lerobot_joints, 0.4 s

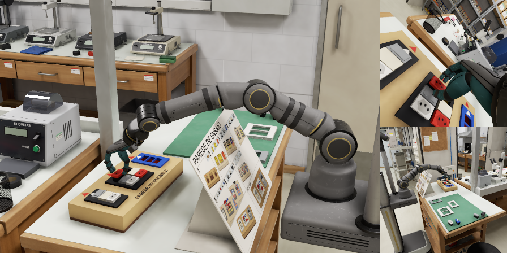R joints -13 53 10 55 -36 42 41, 678 160 92, 1 -4 -100, 100 -9 1, 30, tips 12 18 104, 17 60 105, 4 61 105. Torso joints 587. Base. Camera 26 1383 793, 30 -88 -38, -95 -32 0
{"j1.pos": -12.7, "j2.pos": 53.1, "j3.pos": 10.5, "j4.pos": 54.5, "j5.pos": -36.0, "j6.pos": 42.4, "j7.pos": 41.4, "grip.pos": 37, "thumb_x.pos": 12.4, "thumb_y.pos": 18.3, "thumb_z.pos": 104.2, "index_x.pos": 17.4, "index_y.pos": 60.0, "index_z.pos": 105.0, "middle_x.pos": 3.6, "middle_y.pos": 61.0, "middle_z.pos": 105.4, "t1.pos": 586.6, "forward.pos": 0.0, "left.pos": 0.0, "turn_left.pos": 0.0}

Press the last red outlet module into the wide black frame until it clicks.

{"j1.pos": -12.6, "j2.pos": 52.5, "j3.pos": 10.8, "j4.pos": 54.0, "j5.pos": -35.5, "j6.pos": 43.5, "j7.pos": 40.7, "grip.pos": 9, "thumb_x.pos": 12.7, "thumb_y.pos": 29.6, "thumb_z.pos": 104.2, "index_x.pos": 17.4, "index_y.pos": 49.2, "index_z.pos": 105.0, "middle_x.pos": 3.6, "middle_y.pos": 50.2, "middle_z.pos": 105.4, "t1.pos": 586.6, "forward.pos": 0.0, "left.pos": 0.2, "turn_left.pos": 0.0}
